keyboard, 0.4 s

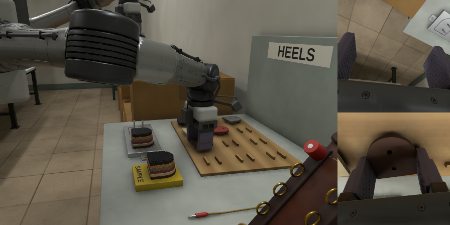R 84 283 656, 0 100 0, 34 0 -94, 57. L -143 8 1000, 0 100 0, 51 0 -86, 94. Base. Camera 1091, 0 30 96, 100 0 0

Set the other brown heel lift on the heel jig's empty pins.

R> a23 r29 w14 x10
